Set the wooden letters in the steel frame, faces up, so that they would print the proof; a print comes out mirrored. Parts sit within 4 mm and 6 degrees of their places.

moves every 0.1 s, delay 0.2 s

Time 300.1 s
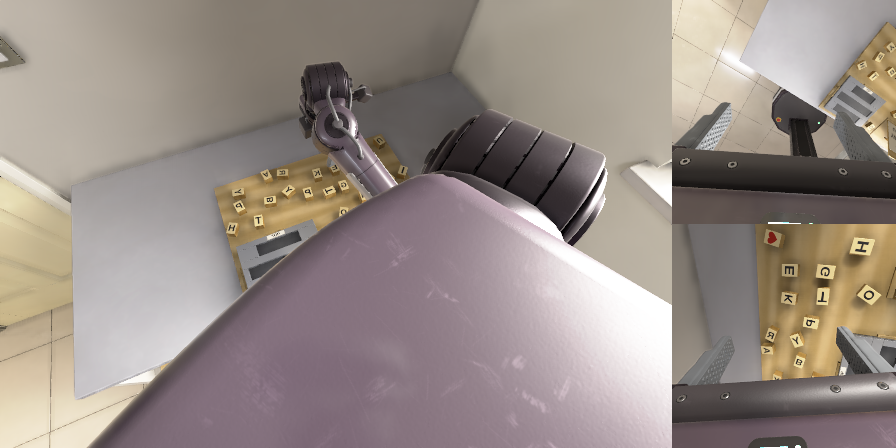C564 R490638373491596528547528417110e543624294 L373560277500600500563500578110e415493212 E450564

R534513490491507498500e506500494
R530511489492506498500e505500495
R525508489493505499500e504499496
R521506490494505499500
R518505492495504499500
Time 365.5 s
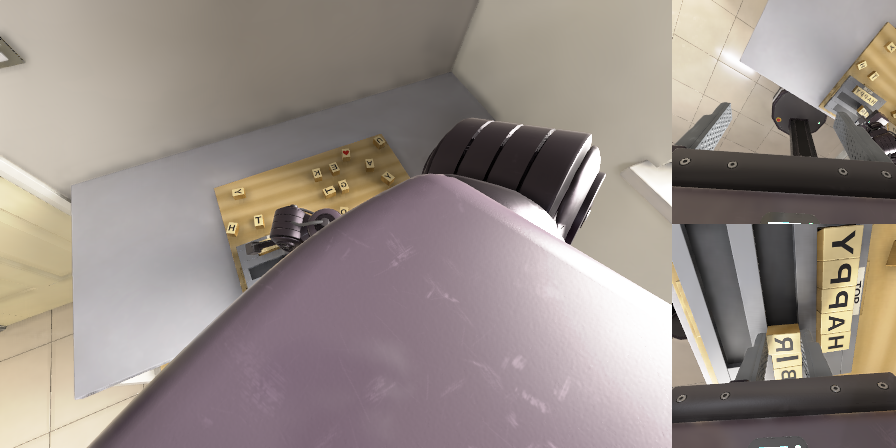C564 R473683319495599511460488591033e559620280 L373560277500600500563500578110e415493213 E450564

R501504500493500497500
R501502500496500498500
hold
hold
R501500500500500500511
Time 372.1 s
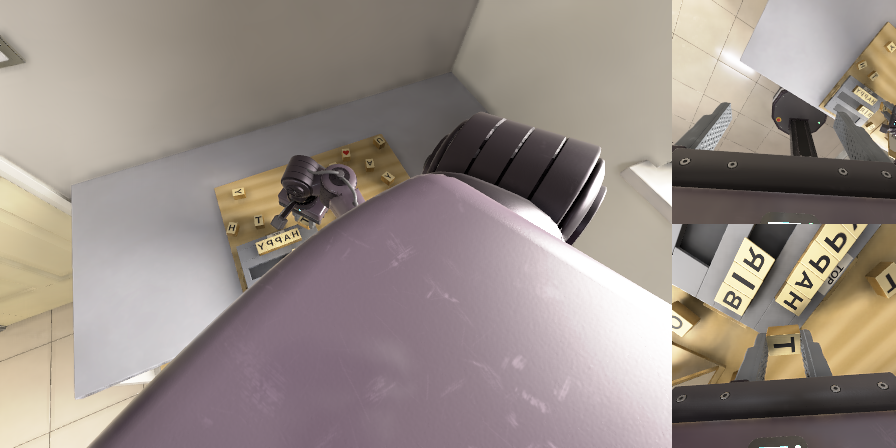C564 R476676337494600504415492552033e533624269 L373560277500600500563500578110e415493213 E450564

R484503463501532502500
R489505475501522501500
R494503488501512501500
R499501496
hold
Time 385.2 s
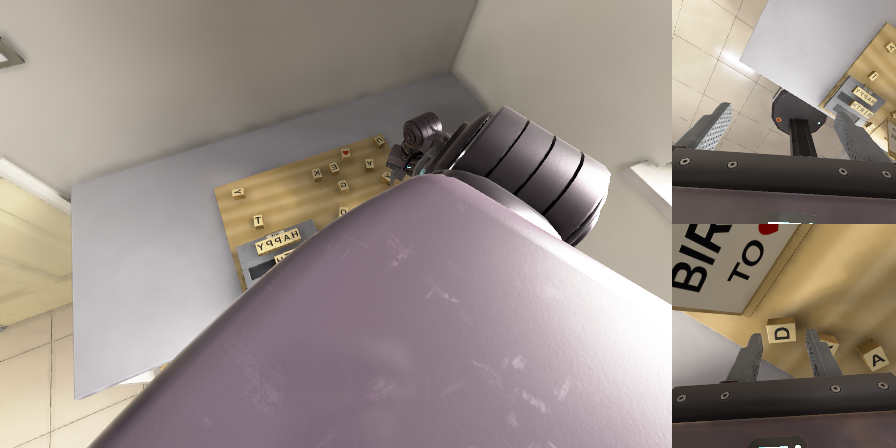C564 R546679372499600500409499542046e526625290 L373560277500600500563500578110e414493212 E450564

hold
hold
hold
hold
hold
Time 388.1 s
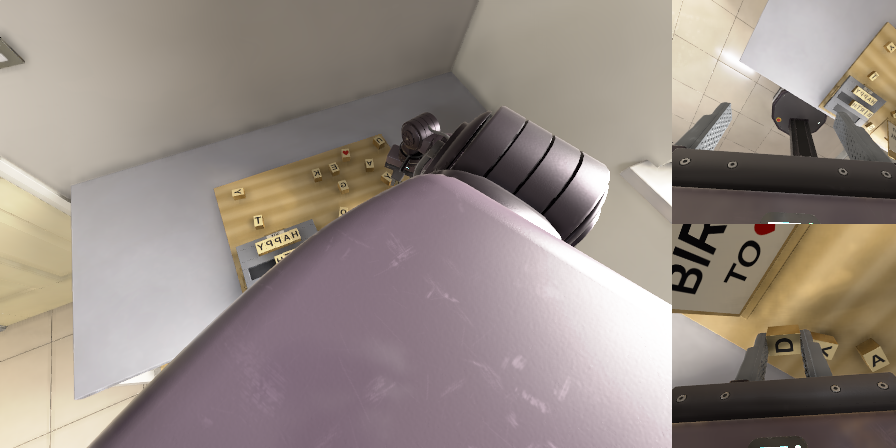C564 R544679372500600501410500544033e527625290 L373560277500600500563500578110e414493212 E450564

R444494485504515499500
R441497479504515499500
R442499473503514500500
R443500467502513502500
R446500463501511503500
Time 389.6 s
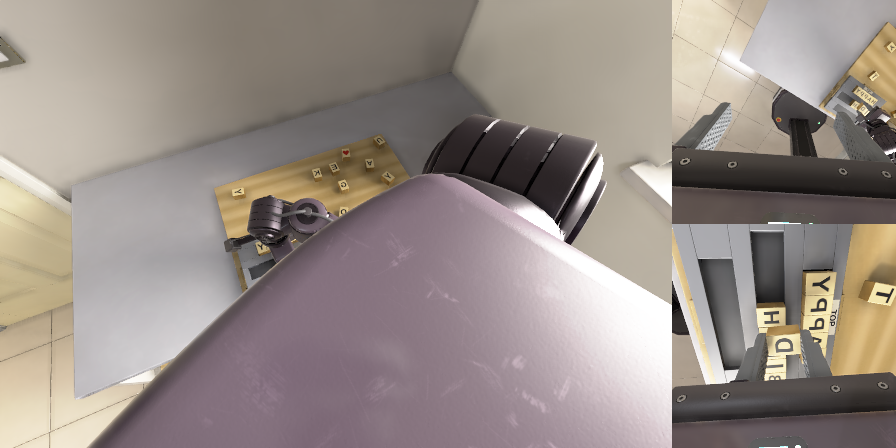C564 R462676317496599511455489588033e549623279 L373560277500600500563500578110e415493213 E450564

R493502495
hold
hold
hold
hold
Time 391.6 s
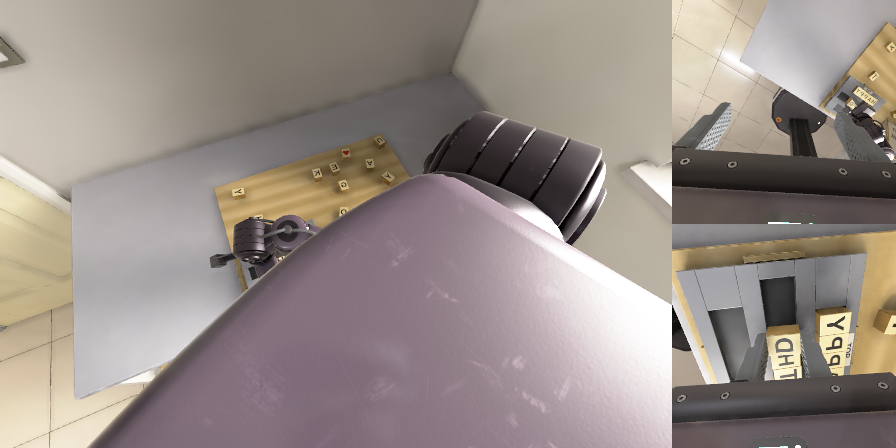C564 R456683312496599512460487591033e547624289 L373560277500600500563500578110e415493213 E450564

R500504501493500497500
R500504500493499497500
R501502500
hold
hold
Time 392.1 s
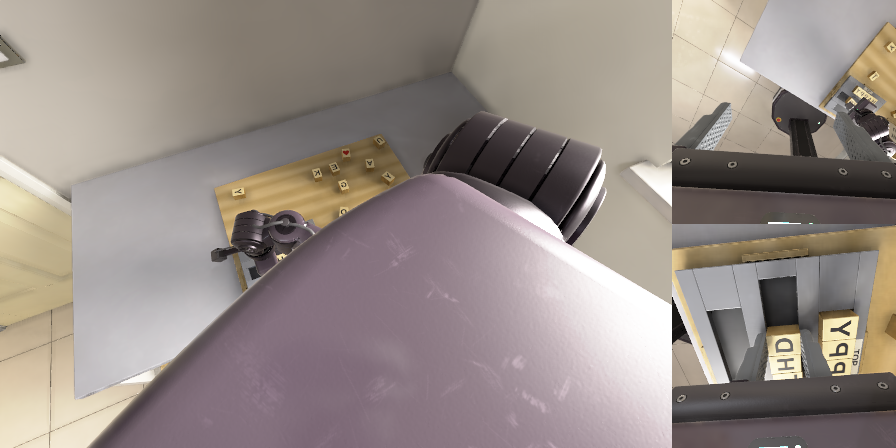C564 R456686312500600501460499592033e540625280 L373560277500600500563500578110e415493213 E450564

R501500500500500500513
R501500499
hold
hold
hold
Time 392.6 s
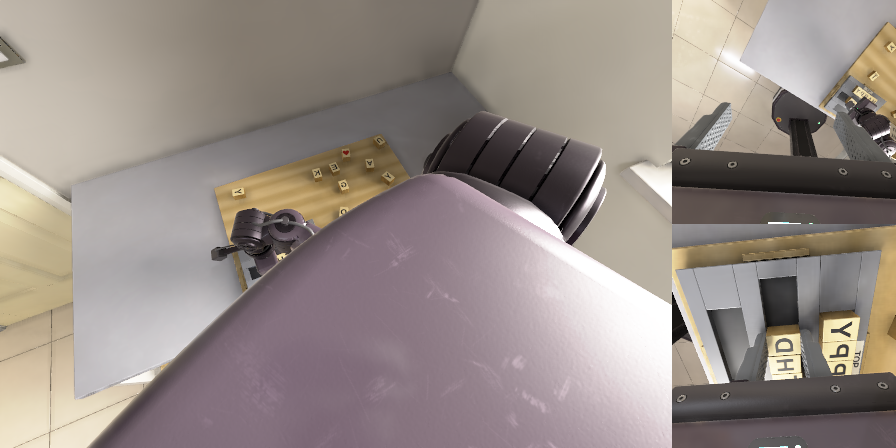C564 R456686312500600500460500592033e540625280 L373560277500600500563500578110e415493213 E450564

hold
R501497500
R501487500
R502478501
R509480509500501500500
R517488519500503500500
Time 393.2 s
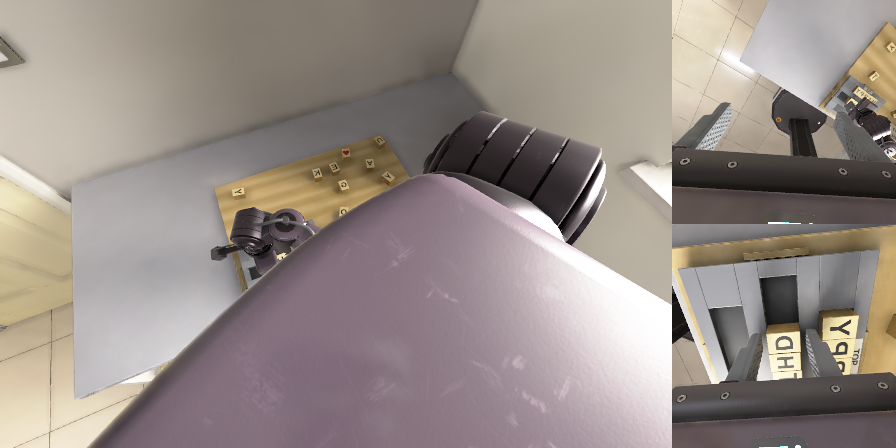C564 R457683312500600500460500592046e540625279 L373560277500600500563500578110e415493213 E450564

R527495531500504500500
R535498541500504500500
R539499546500504500500
R540499547500505500500
R540499548500505500500
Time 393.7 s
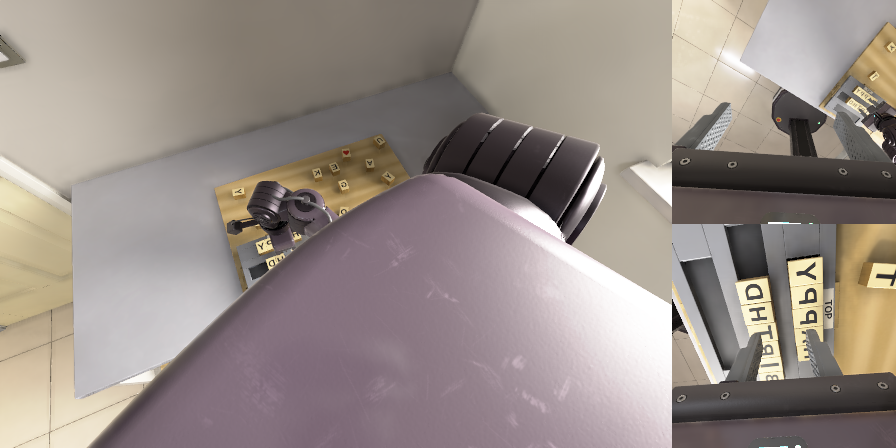C564 R468678326500600500465500594046e539624272 L373560277500600500563500578110e415493213 E450564

R540500548501505500500
R540500548501505499500
R541499548500505499500
R541499548500505500500
R540499548501505500500
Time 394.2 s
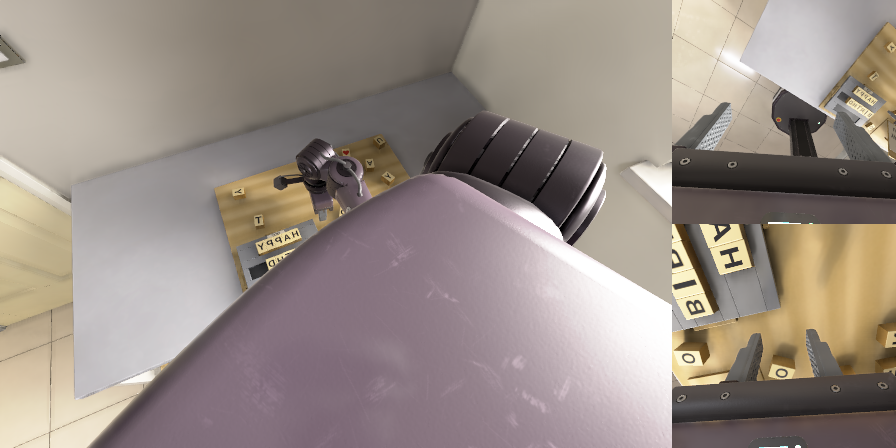C564 R489678352500600500474500596046e531625274 L373560277500600500563500578110e415493213 E450564

R540498549501505500500
R540498549501505500500
R538498546501505499500
R535499542501504499500
R528502533501503500500
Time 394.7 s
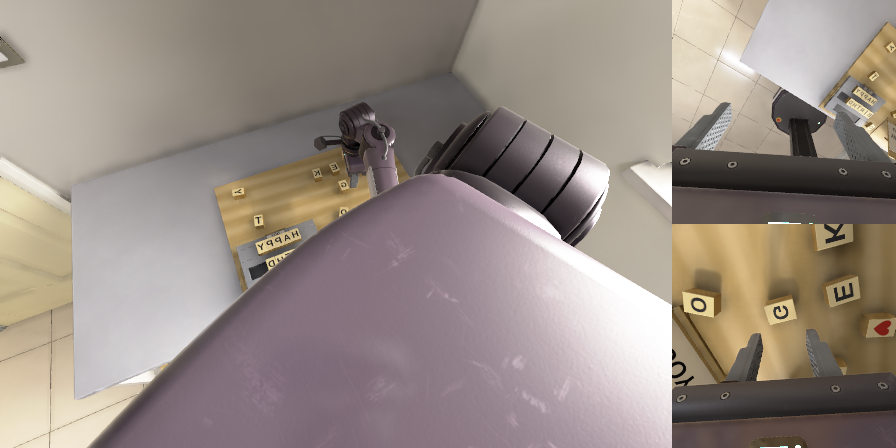C564 R511678379499600499483501599046e526625292 L373560277500600500563500578110e415493212 E450564

R520504522501503500500
R510502510
R503499502
hold
hold
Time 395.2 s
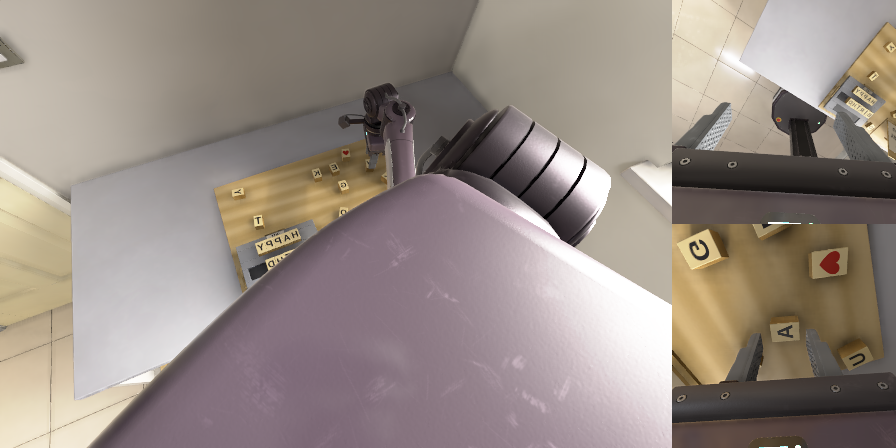C564 R524679395500600500489500599046e530621306 L373560277500600500563500578110e414493212 E450564

hold
hold
R500499498
R500499497
hold
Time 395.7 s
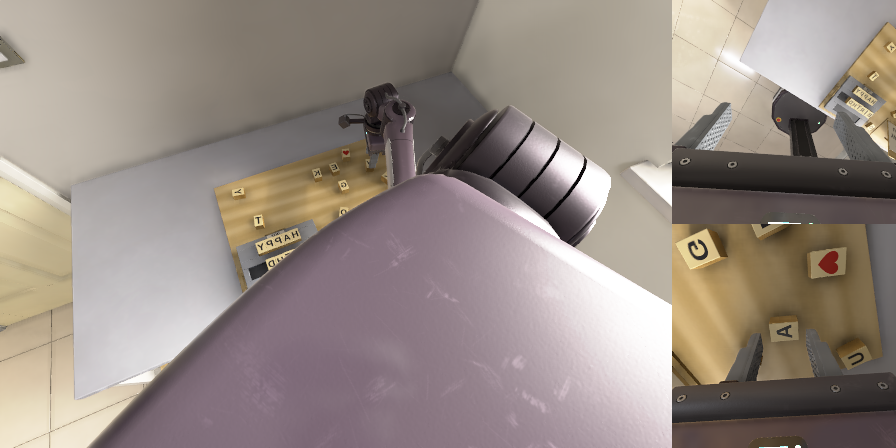C564 R524679395500600500489500599046e531621307 L373560277500600500563500578110e415493212 E450564

hold
hold
hold
R500505500
R500512500
R500514499
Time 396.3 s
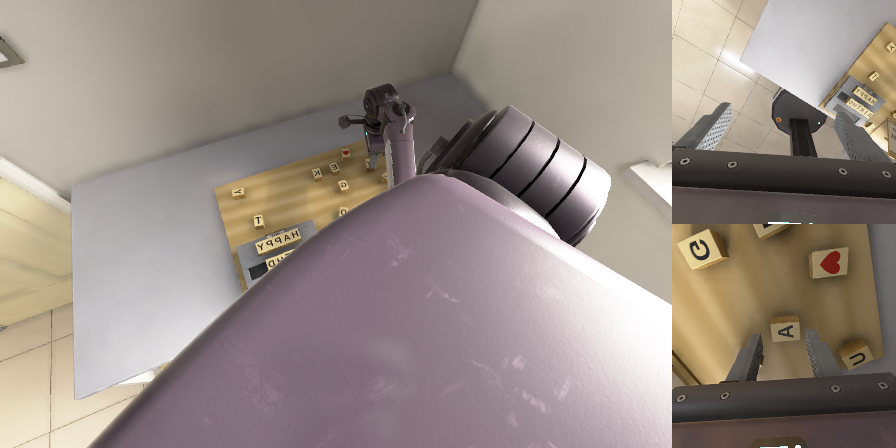C564 R524679395500600500489500599046e531622306 L373560277500600500563500578110e415493212 E450564

R500512499
R500508499
R500505499
hold
hold
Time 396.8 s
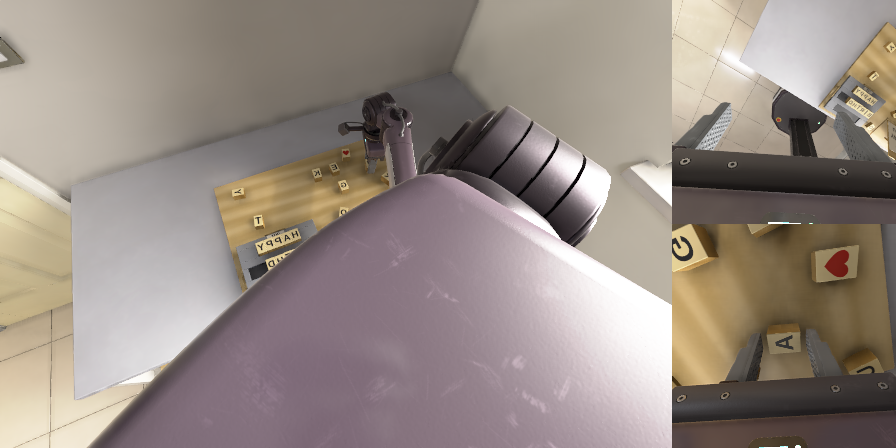C564 R524686395500600500489500599046e533621307 L373560277500600500563500578110e414493212 E450564

hold
R500499498
hold
R500498498
R500498498
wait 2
R500499499500500500474
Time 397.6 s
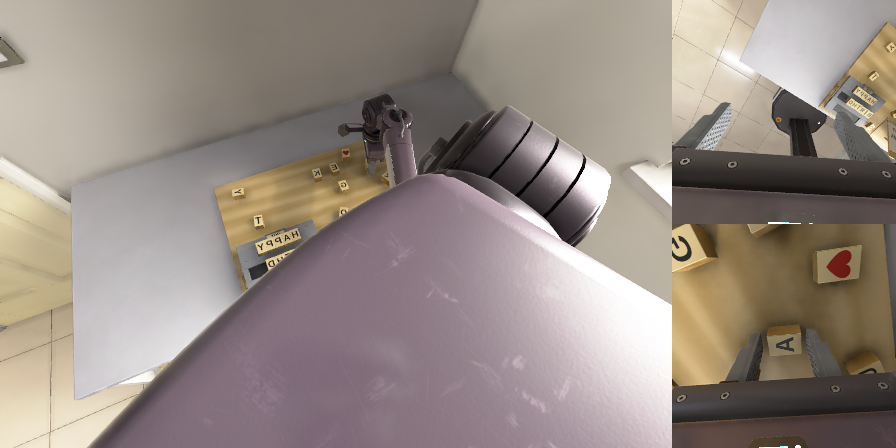C564 R524687395500600500489500599046e533621307 L373560277500600500563500578110e415493212 E450564

hold
hold
hold
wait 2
R500496498
R500484498
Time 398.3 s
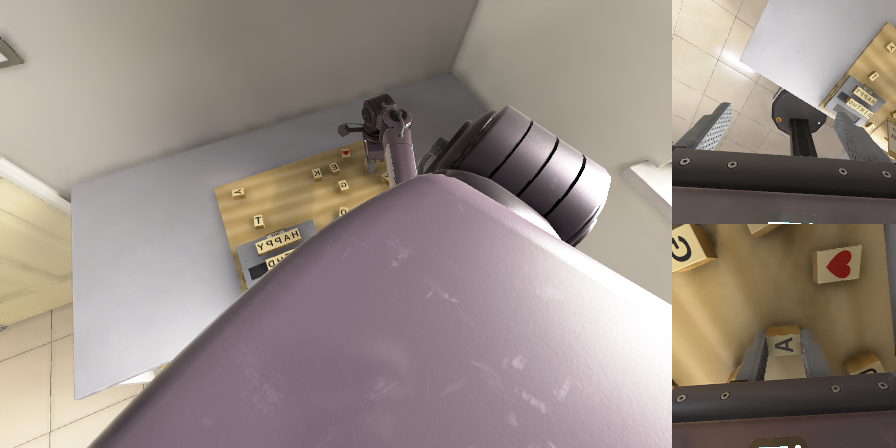C564 R524687395500600500489500599033e533621307 L373560277500600500563500578110e415493212 E450564

R498473497500501500500
R491474490500509501500
R481482480499519502500
R468490469499530503500
R459496460499540504500
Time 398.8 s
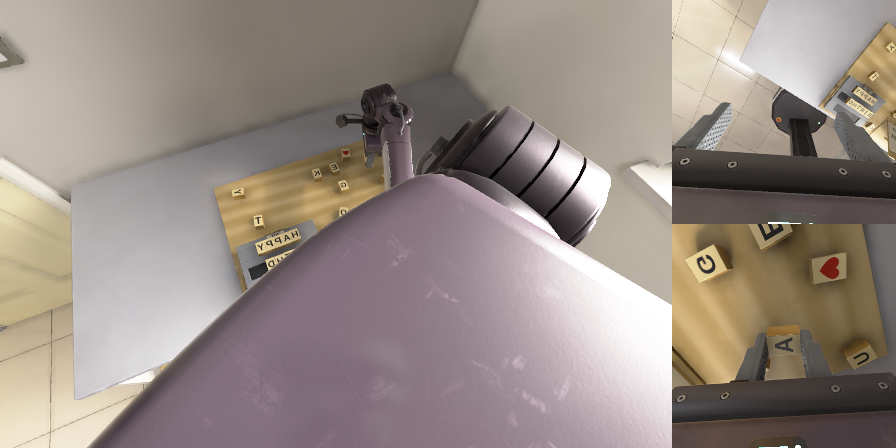C564 R521677392499600500499500600033e529622304 L373560277500600499563500578110e414493212 E450564

R455499454499545504500
R454499452499546503500
R455499451499547503500
R456500450499548502500
R457500449498548502500
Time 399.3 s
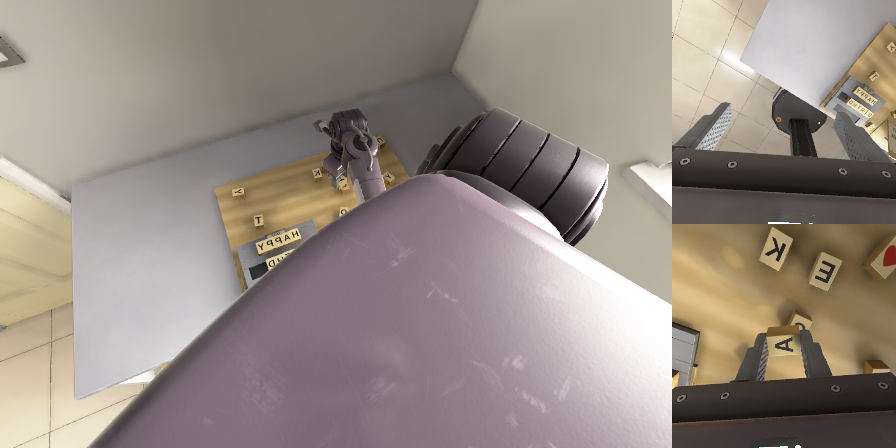C564 R498676370493600502570503571033e526625283 L373560277500600500563500578110e415493212 E450564

R458500449497548503500
R458499448497549503500
R459499448497548503500
R459500447498548503500e510500526
R458500447498548503500e499501534
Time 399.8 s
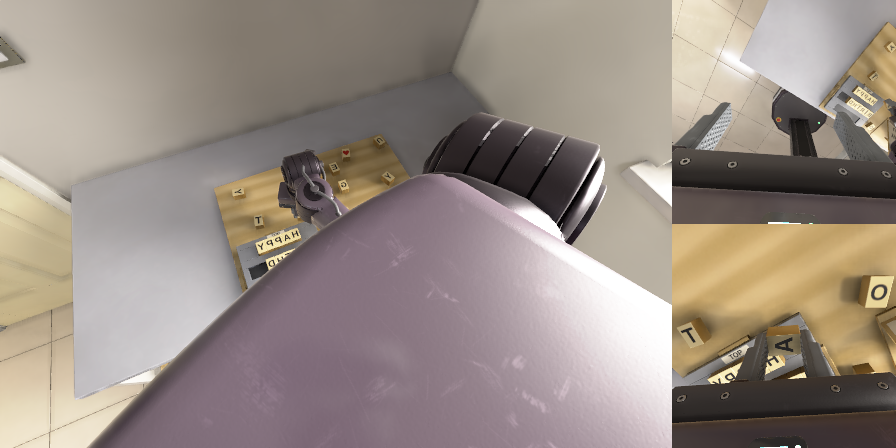C564 R474676341493600505599508486033e540624274 L373560277500600500563500578110e415493213 E450564

R461500449499546503500e489501537
R465500453500543503500
R473502463500534502500
R481504473500524502500
R491502485500513501500
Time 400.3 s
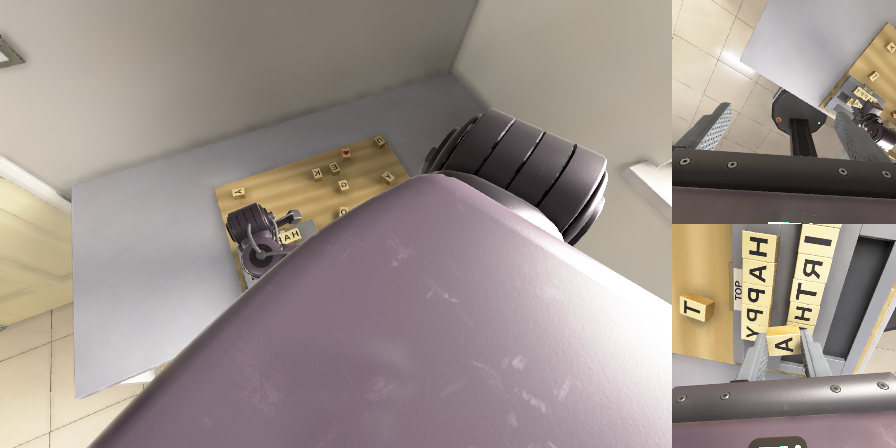C564 R454676314494599510554512417033e539624292 L373560277500600500563500578110e415493213 E450564

R498500495
hold
hold
hold
hold
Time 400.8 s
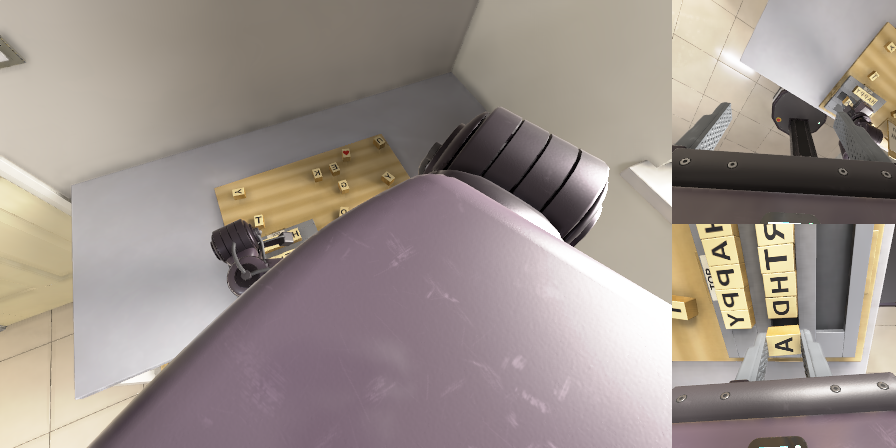C564 R450678309495599511540512409033e533624296 L373560277500600500563500578110e415493213 E450564

R500499500
R501499501
hold
hold
hold
R501506500
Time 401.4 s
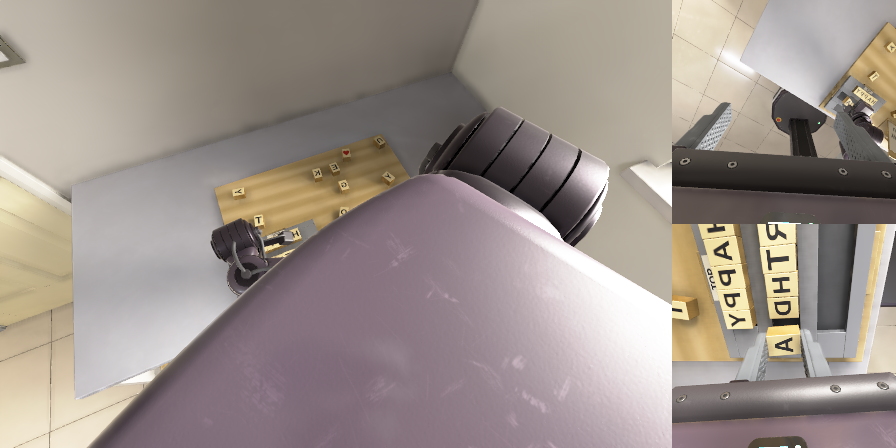C564 R450678309495599511540512409033e533624295 L373560277500600500563500578110e415493213 E450564

R501512500
R502511499
R502508499
R503506499
R504506499
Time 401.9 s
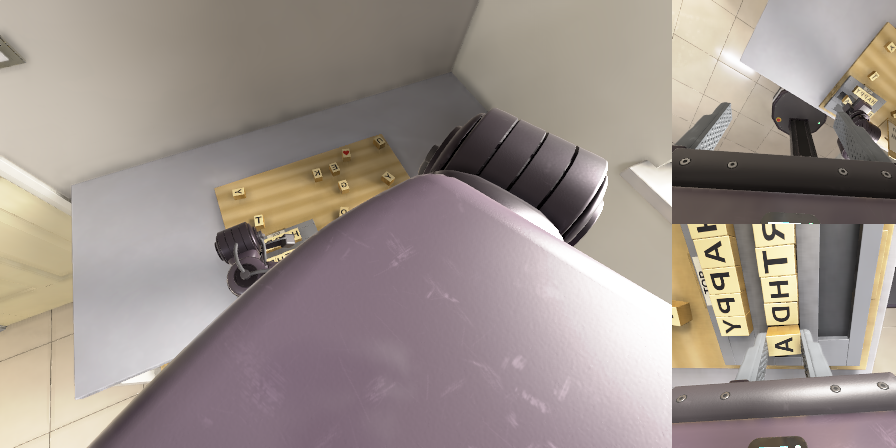C564 R451682310495599511540512409033e533625289 L373560277500600500563500578110e415493213 E450564

R502504500497500499500
R502505500494500497500
R501506500492500497500
R500504500493500497500
R501501500496500498500
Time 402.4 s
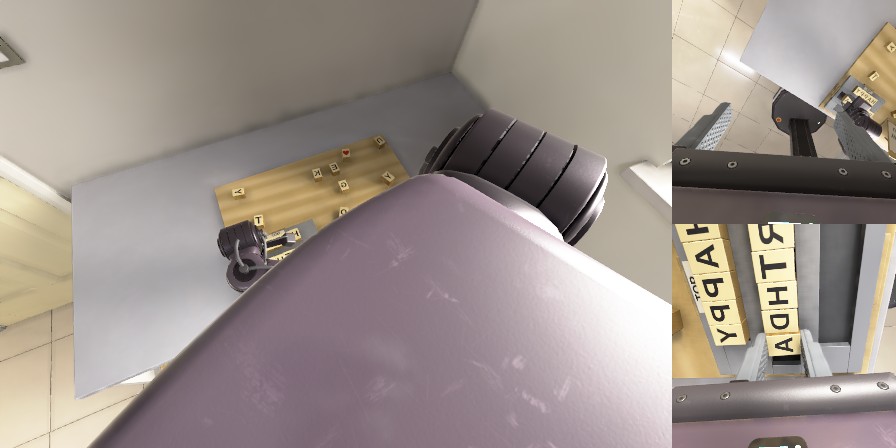C564 R451685310498600505540506409033e532625284 L373560277500600500563500578110e415493213 E450564

R501500500
hold
hold
R501500500500500500513
hold
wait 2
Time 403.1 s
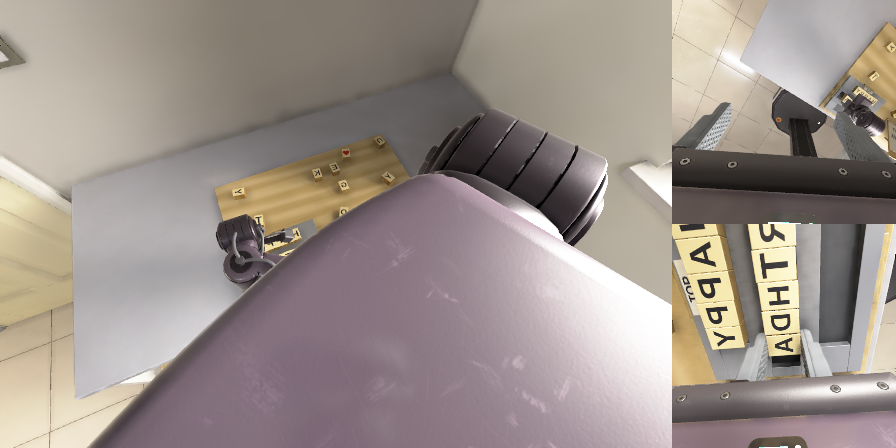C564 R451686310500600500540500408033e529625284 L373560277500600500563500578110e415493213 E450564

hold
hold
R501497500
R501487500
R500478501500499501500
R496480511500492500500
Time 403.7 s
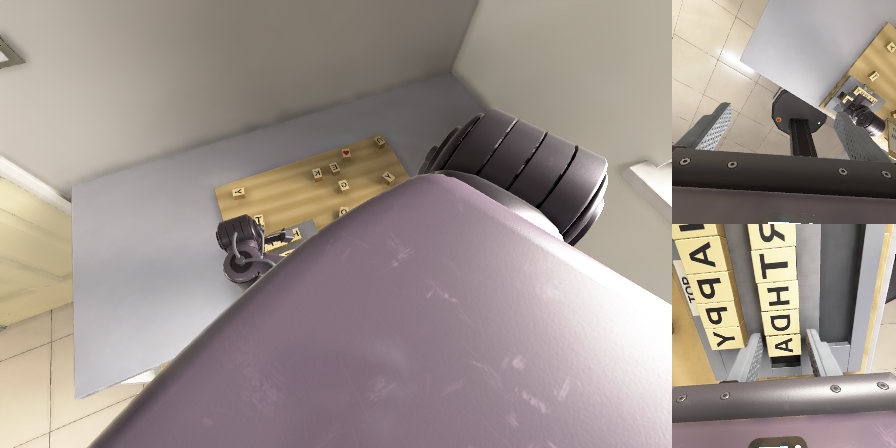C564 R451686310501600500540500408046e529625284 L373560277500600500563500578110e415493213 E450564

R491487523500484500500
R485494536500475500500
R480498546500467500500
R477499552500463500500
R477499555500461500500
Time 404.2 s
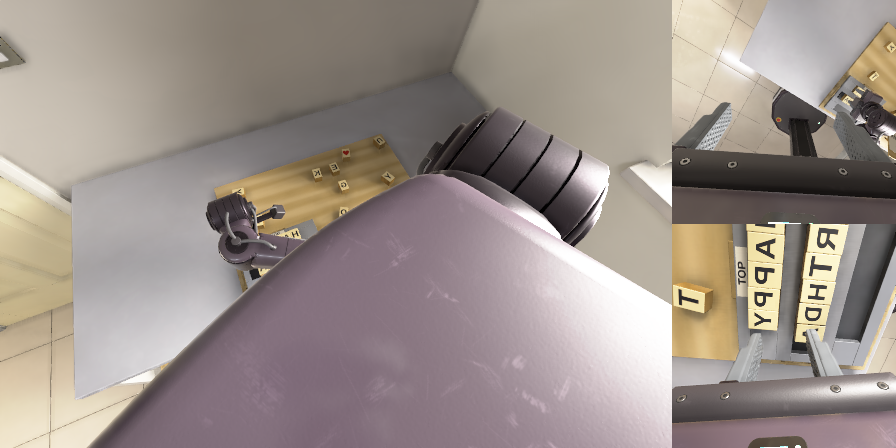C564 R447678320500600500560500420046e526625292 L373560277500600500563500578110e415493213 E450564

R477499556500460500500
R477499555500461501500
R477499554501462501500
R479499550501465501500
R484501539500472501500
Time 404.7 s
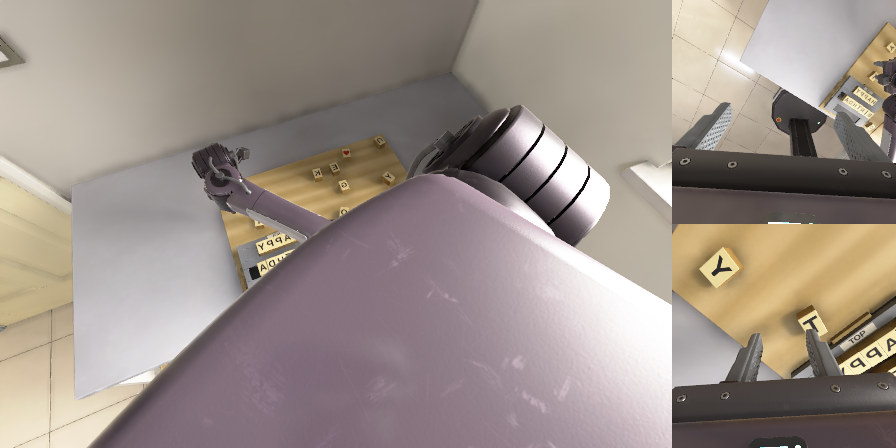C564 R434678350501600499598499481046e506619298 L373560277500600500563500578110e415493212 E450564

R489503526500481501500
R495502513501490501500
R499500504
hold
hold
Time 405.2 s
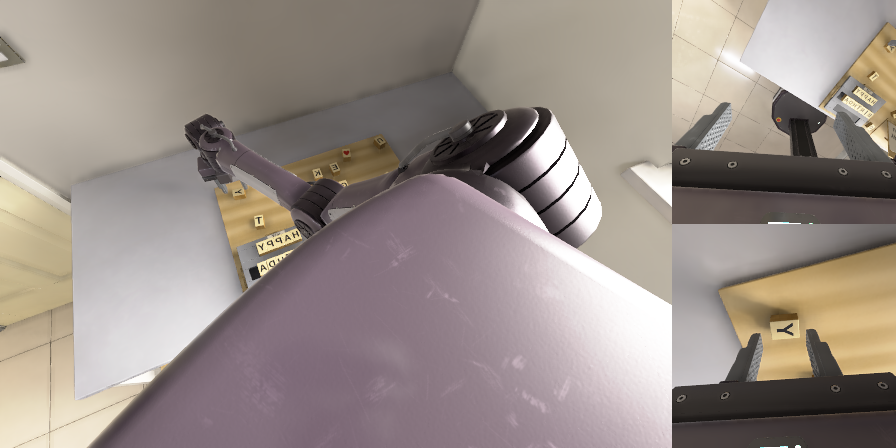C564 R425679367500600499596500527046e495609310 L374560277500600500563500578110e415493211 E450564

R502499499
hold
R501503499
R501509499500501500500
R501512499
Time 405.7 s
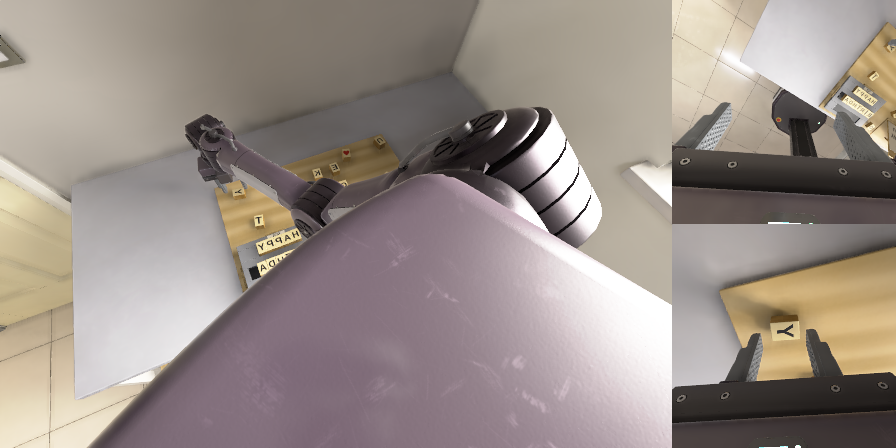C564 R425679368500600500596500527046e494609310 L374560277500600500563500578110e415493212 E450564

R501513500
R501511500
R501506499
R501502498
hold
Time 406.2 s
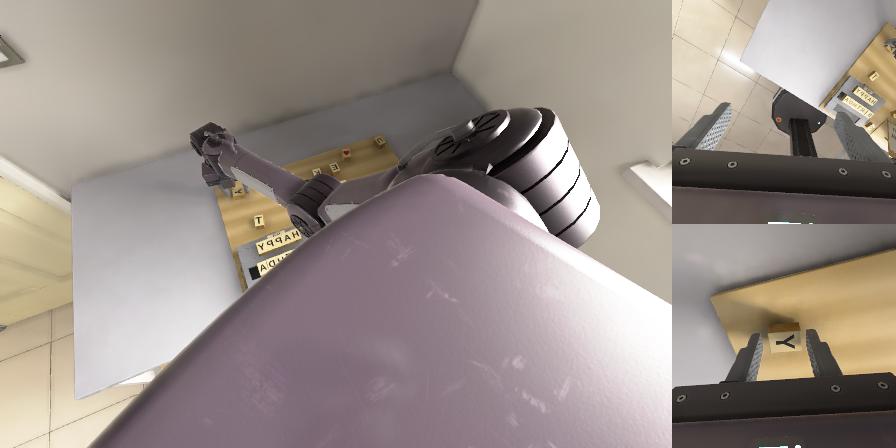C564 R425686368500600500597500526046e493608311 L374560277500600500563500578110e415493212 E450564

R502499499
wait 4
R502499499
hold
hold
R502498499
hold
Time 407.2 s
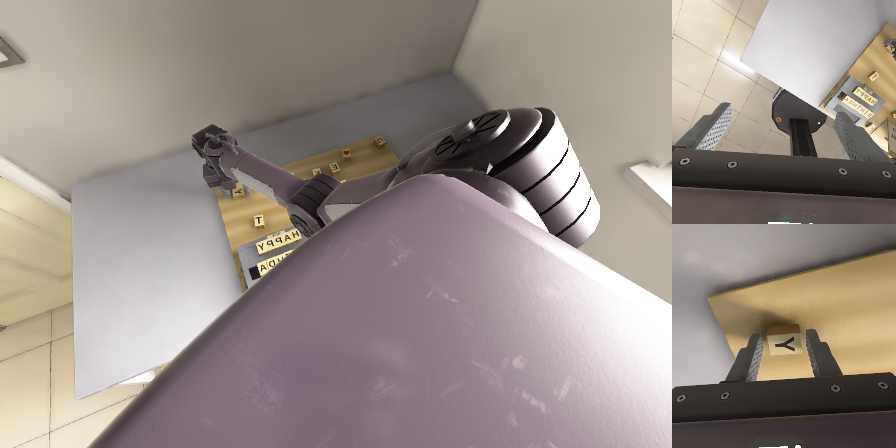C564 R425687368500600500597500526046e493608311 L374560277500600500563500578110e415493212 E450564

R502499499500500500474
hold
R501499499
hold
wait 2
R501496498
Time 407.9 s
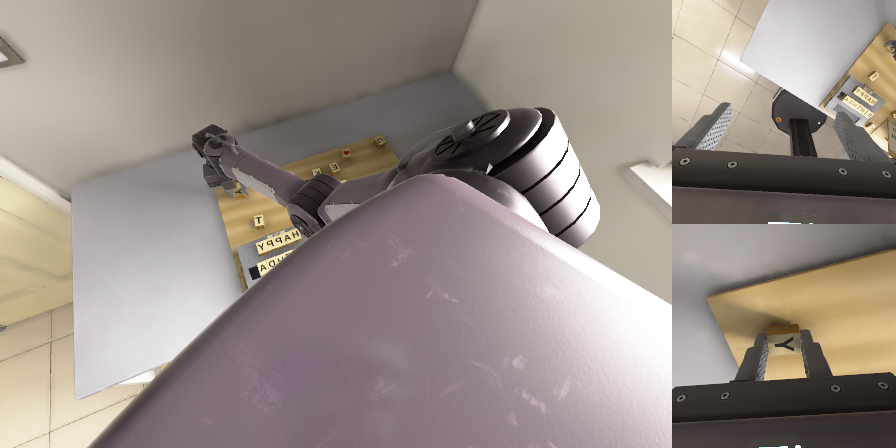C564 R426687368500600500597500526033e493608311 L374560277500600500563500578110e415493212 E450564

R501484498
R502473497500499500500
R505474489501492499500
R509482477501482498500
R514491462501470498500
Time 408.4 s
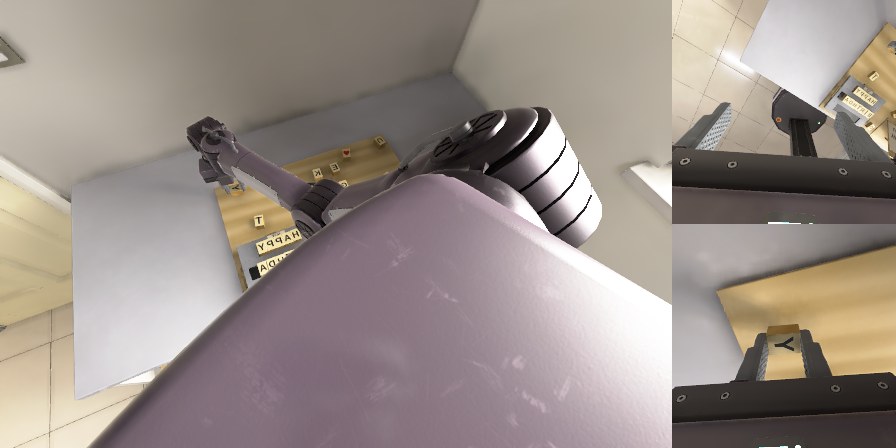C564 R426679367500600500596500528033e495610310 L374560277500600500563500578110e415493212 E450564

R518497451501461498500
R519500444502455497500
R519500441502453497500
R519501440502452498500
R519501441503452499500
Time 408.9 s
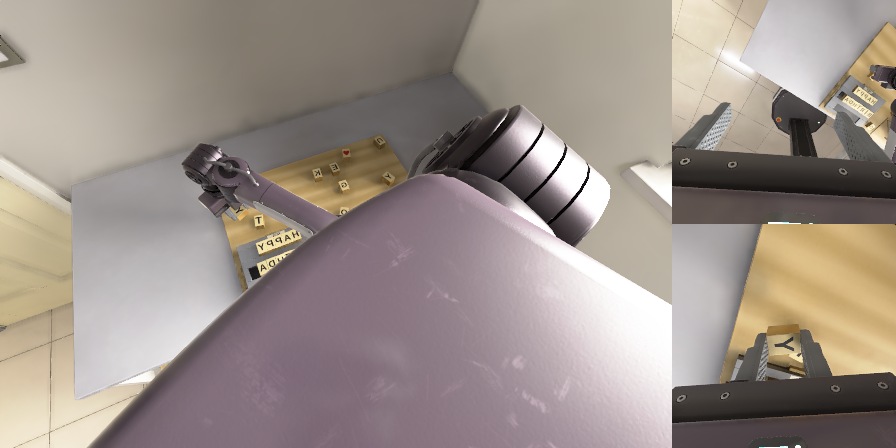C564 R434676343503600505557494582033e511621299 L374560277500600500563500578110e415493212 E450564

R518500443503454499500
R516501447503457499500
R513503458502466500500
R509505471501476500500
R505504485500488500500
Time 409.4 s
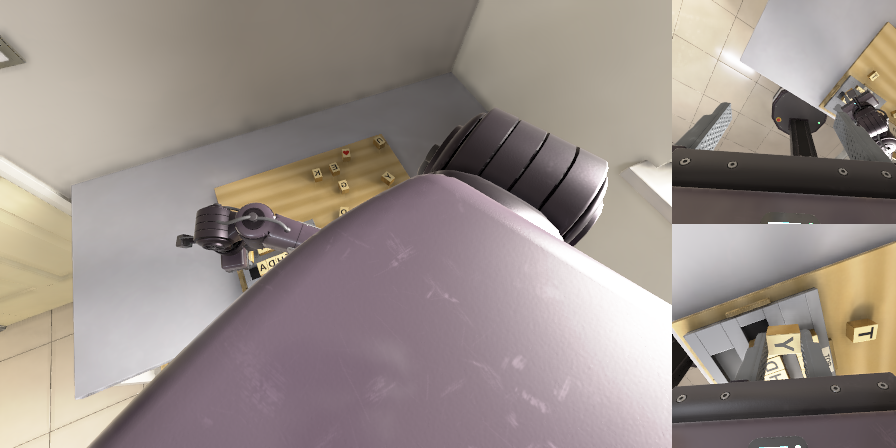C564 R443676313497599512476488596033e531625290 L373560277500600500563500578110e415493213 E450564

R502502495
hold
R501500499500500500500
R501500499
R501505500
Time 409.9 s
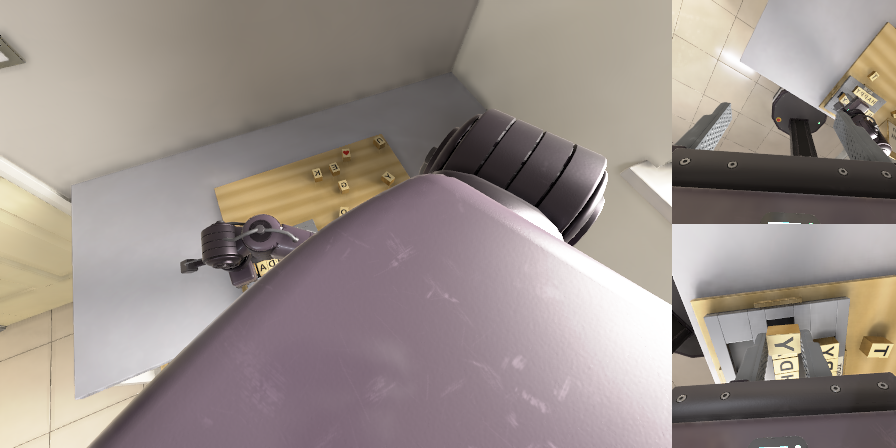C564 R445678307495599511461488591033e536625289 L373560277500600500563500578110e415493213 E450564

R502511501
R503512501
R503509501
R502506499
R501505498
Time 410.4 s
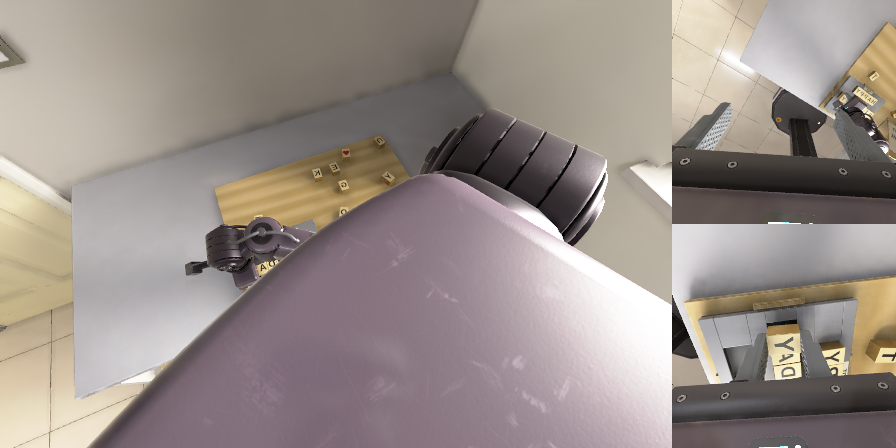C564 R446682307496599511461488591033e537625291 L373560277500600500563500578110e415493213 E450564

R501504500497500499500
R501504500494500498500
R500504500493500497500
R501504500493500497500
hold
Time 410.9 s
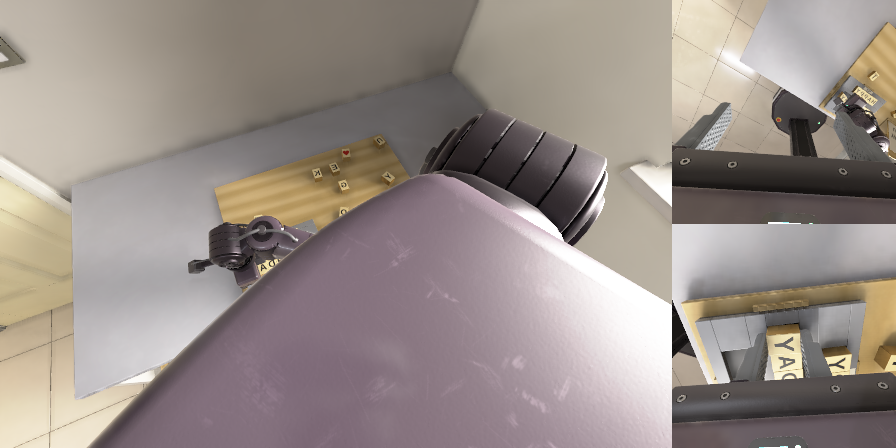C564 R446685307498600506461494592033e535625288 L373560277500600500563500578110e415493213 E450564

R501500499499500499500
hold
hold
hold
hold
R501501500
